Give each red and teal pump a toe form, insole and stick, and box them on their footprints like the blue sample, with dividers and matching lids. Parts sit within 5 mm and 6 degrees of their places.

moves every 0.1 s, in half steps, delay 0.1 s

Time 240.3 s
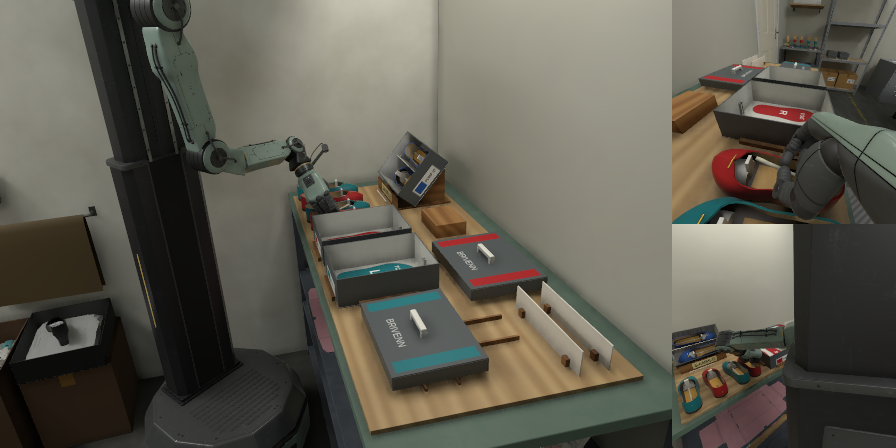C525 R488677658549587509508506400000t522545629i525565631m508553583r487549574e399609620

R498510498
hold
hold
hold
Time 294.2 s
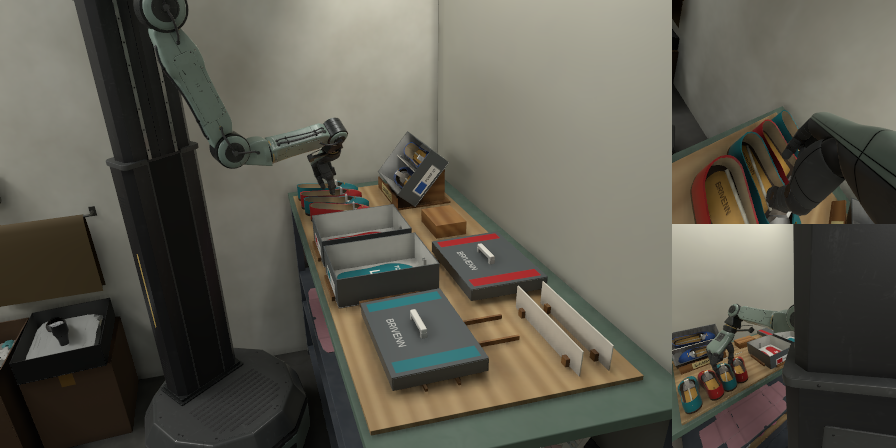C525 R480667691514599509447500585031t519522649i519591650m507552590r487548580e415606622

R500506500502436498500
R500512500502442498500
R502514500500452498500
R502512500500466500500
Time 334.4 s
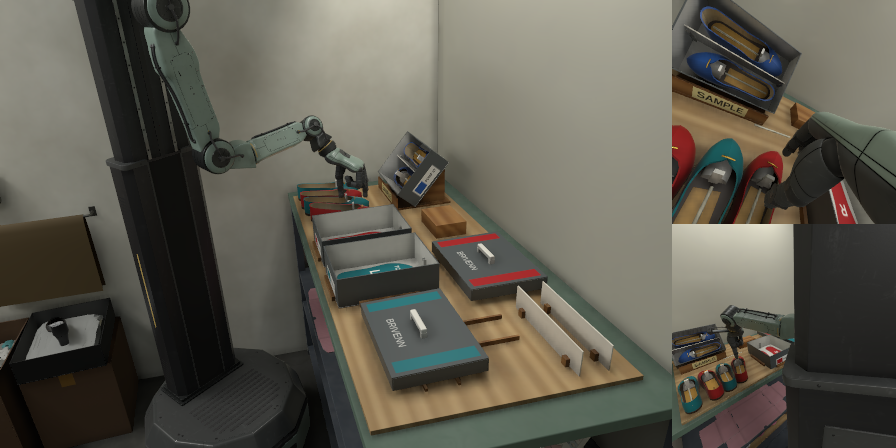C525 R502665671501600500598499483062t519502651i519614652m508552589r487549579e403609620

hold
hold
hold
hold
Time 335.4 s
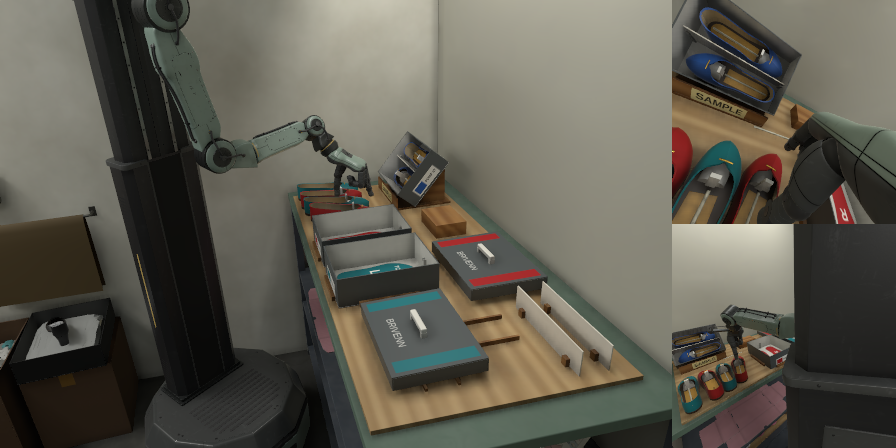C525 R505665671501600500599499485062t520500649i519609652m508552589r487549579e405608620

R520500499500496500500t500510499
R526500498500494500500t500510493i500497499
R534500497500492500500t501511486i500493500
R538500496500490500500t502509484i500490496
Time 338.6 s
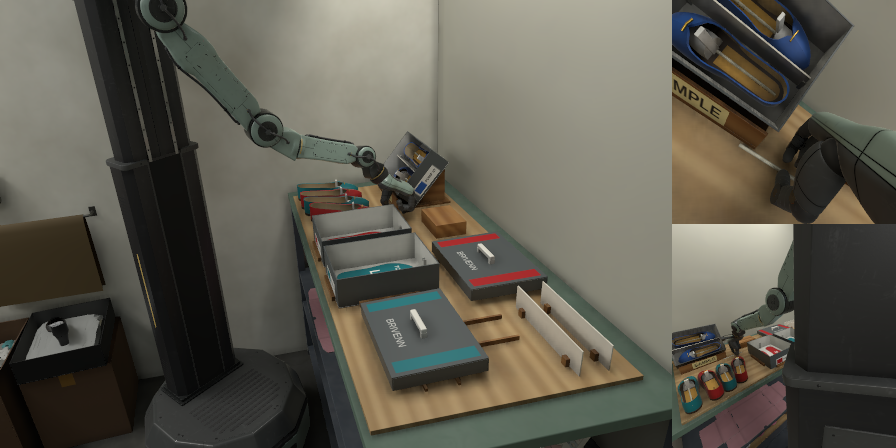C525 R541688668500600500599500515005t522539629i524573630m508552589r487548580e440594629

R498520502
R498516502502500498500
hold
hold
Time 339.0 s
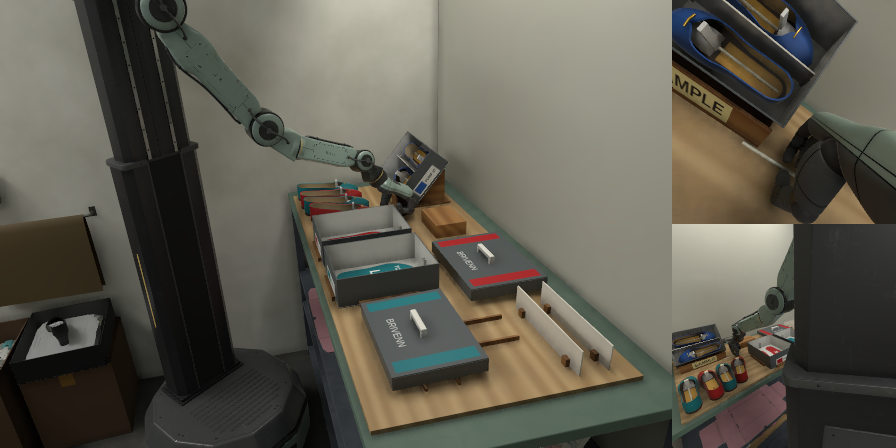C525 R541691668502600501599498515005t522539629i524573630m508552589r487548580e441594630

R500500498499500504500t500502500i500499501
R500500500497500507500t500505500i500496501
R502502500499498506500i500495500
Rt500504500i501495500
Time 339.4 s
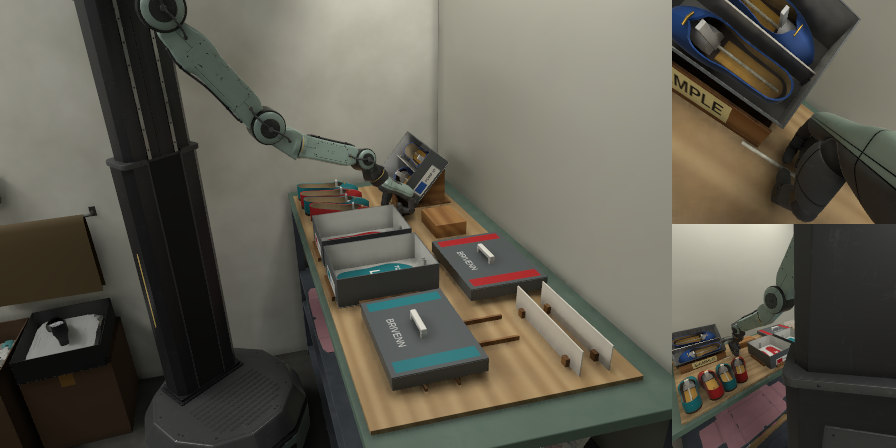C525 R542690668499600500599501515000t522543629i524570631m508552589r487548580e443592630

Rt500503500i501495500
R496502499t500503500i501495500
Rt500504500i500495500
Rt500500499i500499499
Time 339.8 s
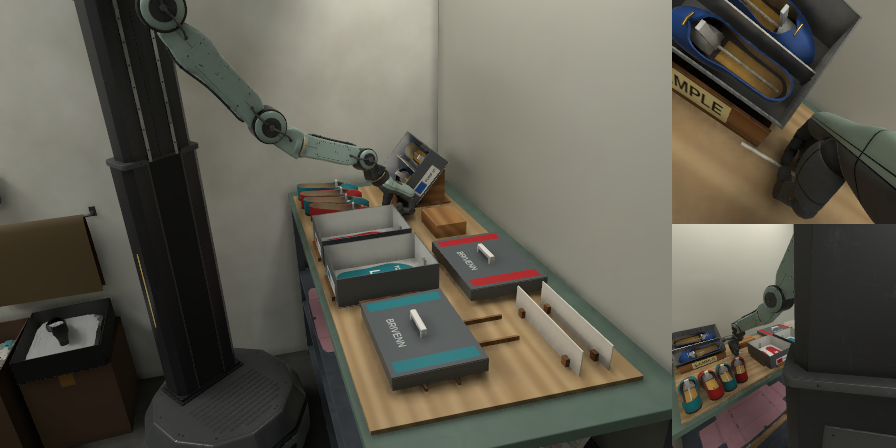C525 R542690668499600500599501516000t522546629i525566631m508552589r487548580e443592630

Rt500501498i500498498m500500497r500500498
Rm500500496r500500496
Rt501503499i501497499m500500496
Rm500500497r500500497
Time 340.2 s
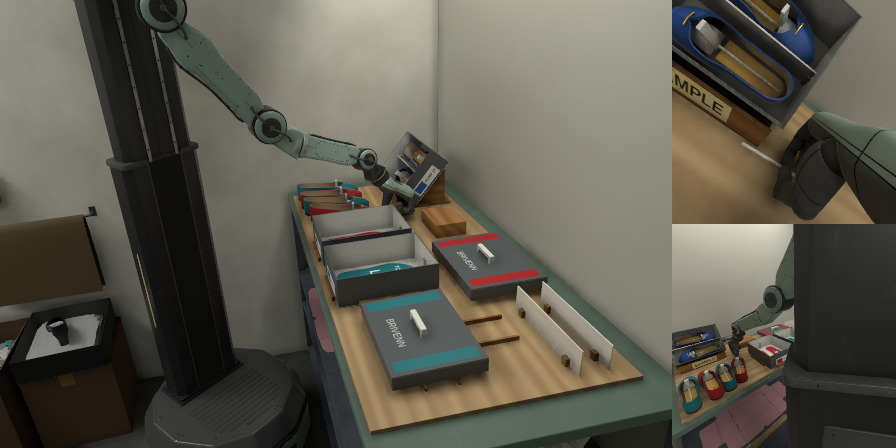C525 R542691668498600500599502516000t522545628i525566630m508552586r487548576e443592630

hold
Ri500497499m500500498r500501498
R498500502
R491496505
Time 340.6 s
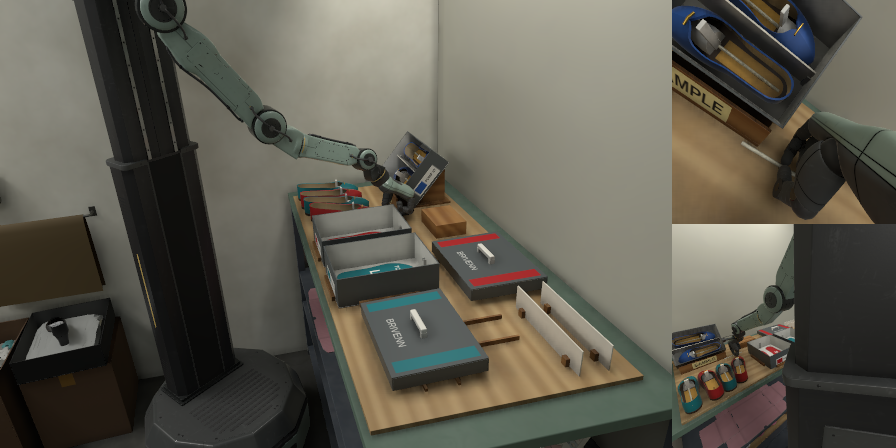C525 R541690668498600500599502516000t522546628i525566631m508552583r487549574e443592630

R485488508
R489472508
R499456504
R500438500
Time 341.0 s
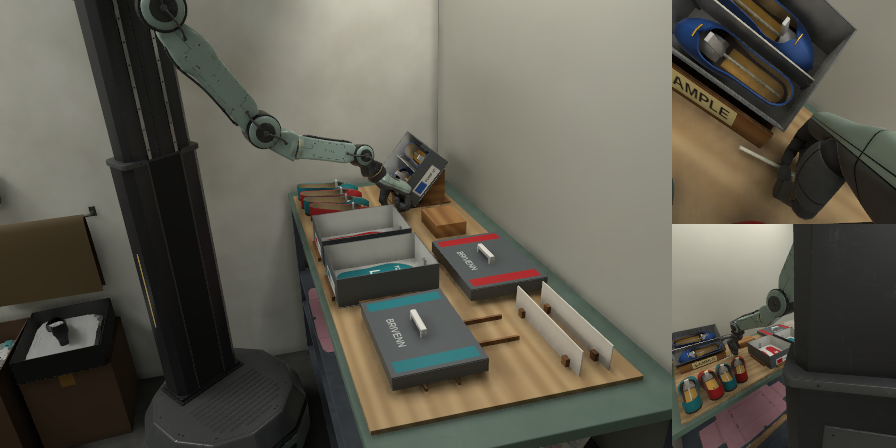C525 R539686669498600500599502516000t522546629i525566631m508552583r487549573e438595629

R500418500
R500400500
R500386502500500500500
R494392503498498500500
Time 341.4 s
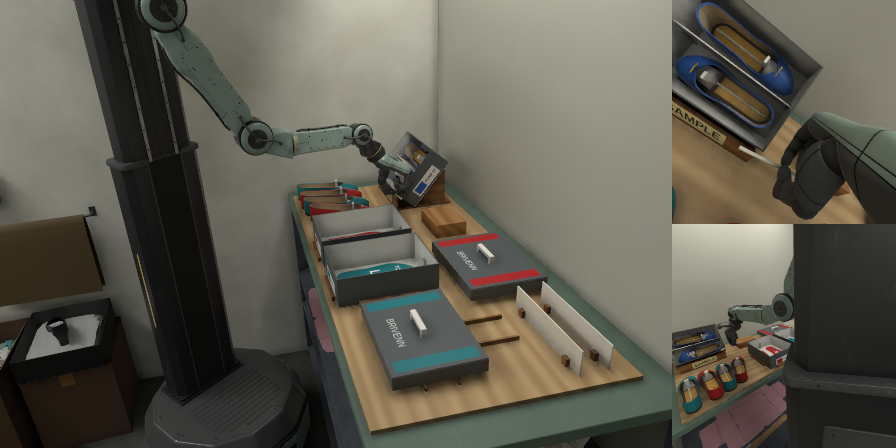C525 R539667669499600500599501515000t522546629i525566631m508552583r487549573e432599627

R487416508496492501500
R472446518496480499500
R453472534491466497500
R434490543489454496500
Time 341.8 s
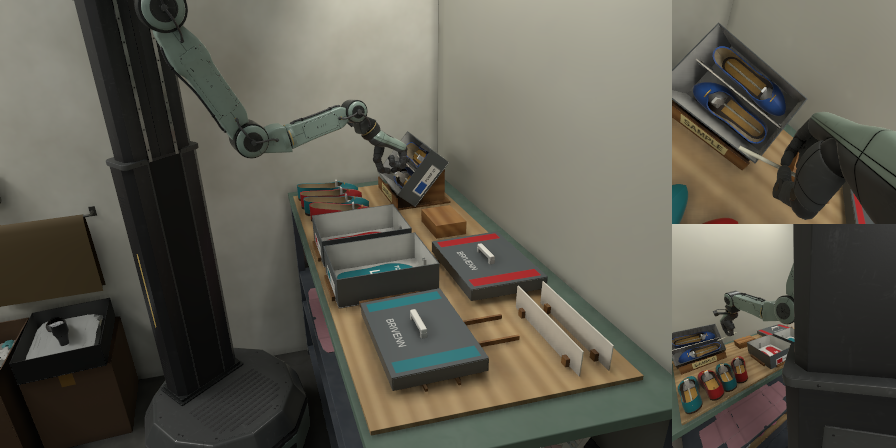C525 R535651672501600497597500526000t522546629i525566631m508552583r487549573e429601626

R422498548489448494500
R417504549489444492500
R417504551491444491500
R417504551493444491500
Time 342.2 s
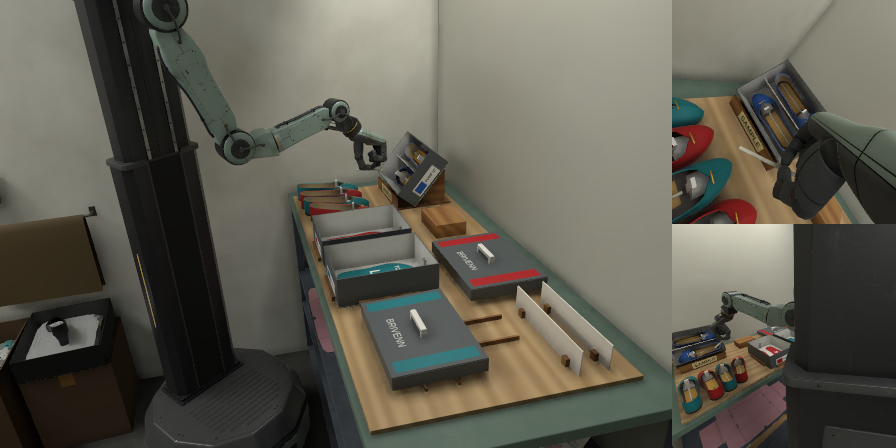C525 R516651684511599490576498565000t522546629i525566631m508552583r487549573e416606624

R418504549492444489500
R417504549494444489500
R417504549496444488500
R416504547498444488500
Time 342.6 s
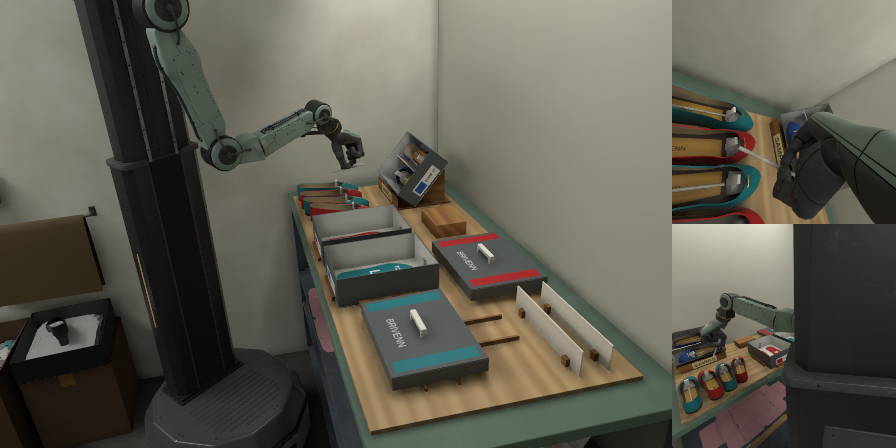C525 R500651693523597491547498588000t522546629i525566631m508552583r487549573e408608622

R418506545500444488500
R422510544500446488500
R429516541500450490500
R444522533503460491500
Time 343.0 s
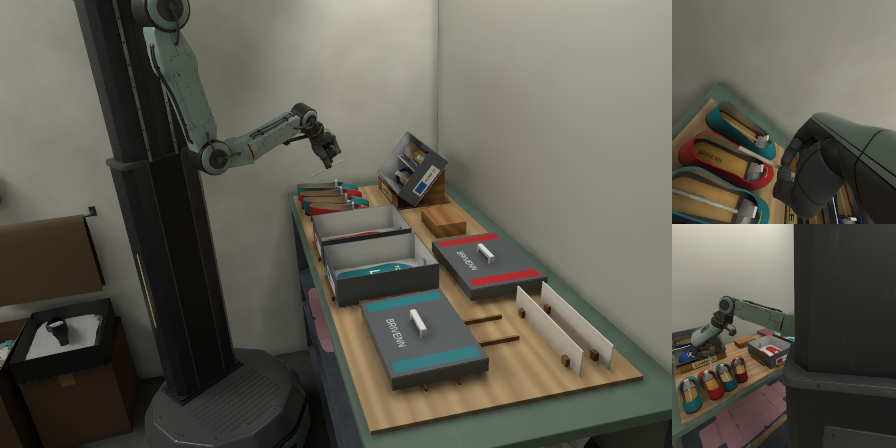C525 R482653705535594503503496600000t522546629i525566631m508552583r487549573e400609618

R465526522503474495500
R481520511502488498500
R492510503
hold
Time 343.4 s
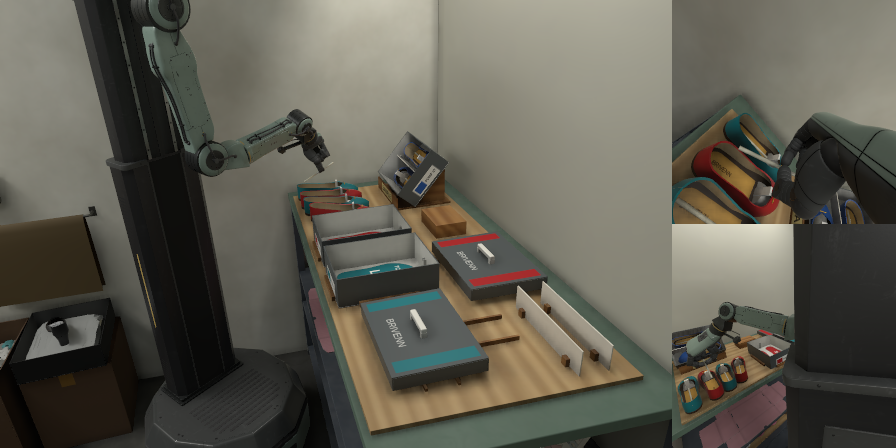C525 R477657708538592508490495599000t522546629i525566631m508552583r487549573e398610617

hold
Rt500502499
R500508500500498502500
R496520501498496502500
R496534501
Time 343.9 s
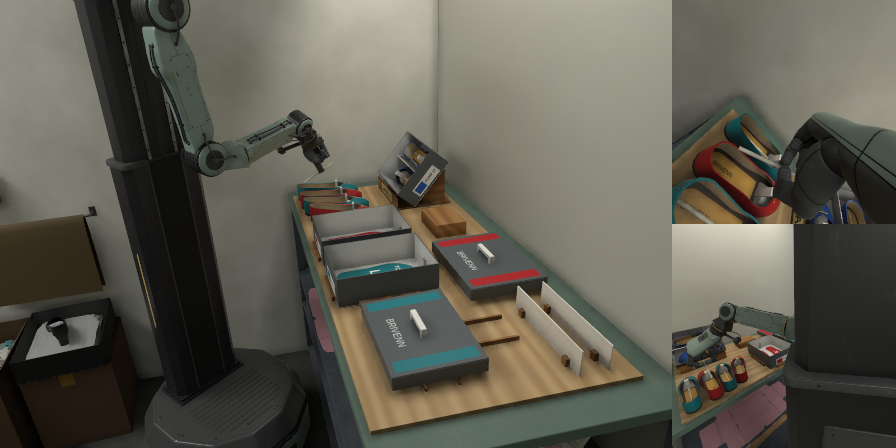C525 R476657708537593508490495599000t522546629i525566631m508552583r487549573e398610617

R498546500
R498552500
R500552500
R500548500
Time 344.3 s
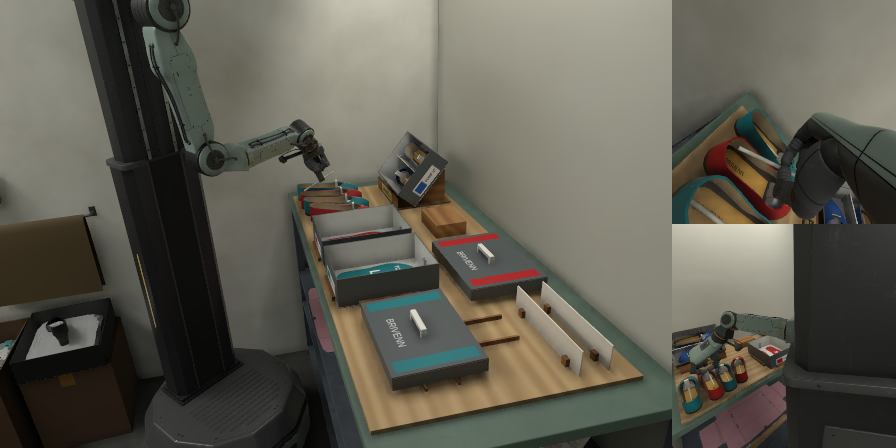C525 R476668708536593508489496599000t522546629i525566631m508552583r487549573e399610617

R500544500
R500536500
R500524500
R500514498
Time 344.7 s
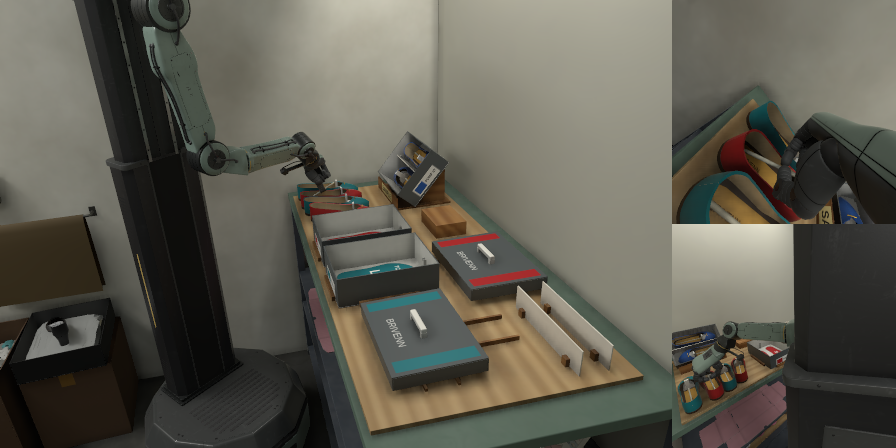C525 R476677708536593508489496599000t522546629i525566631m508552583r487549573e400609618

hold
hold
hold
Rt499501500i500498499
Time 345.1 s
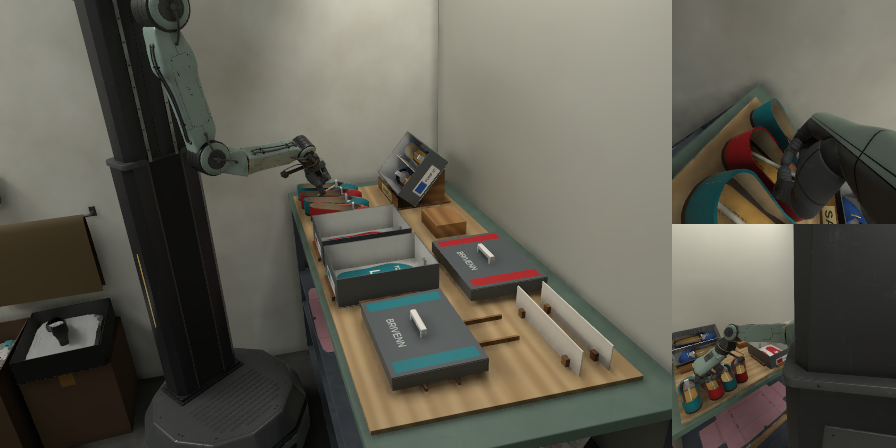C525 R476678708536593508489496599000t522546629i525566631m508552583r487549573e399609618

Rt500500499i500499500
Rt500499500i500501500
hold
Rt501498500i500503500
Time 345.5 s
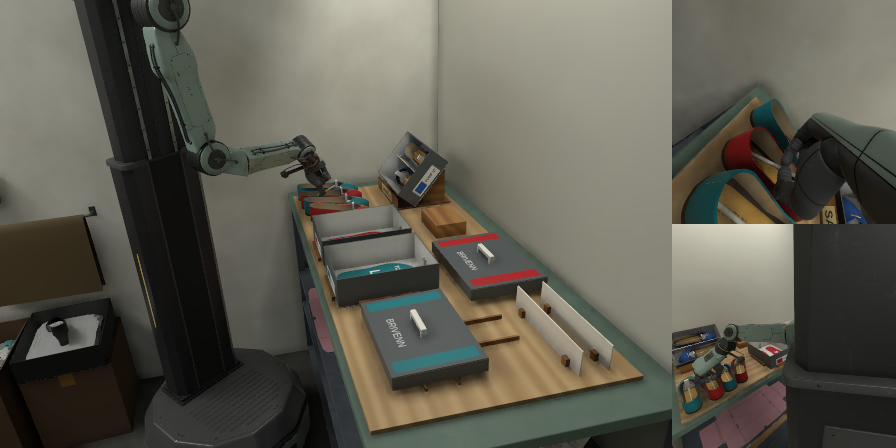C525 R476678708536593508489496599000t522545628i525566631m508552583r487549573e399609618

Rt500495500i499506500m500500503r500499503
Rt500492500i499509500r500499505
Rt500493500i499508500m499500505
Rr500500503
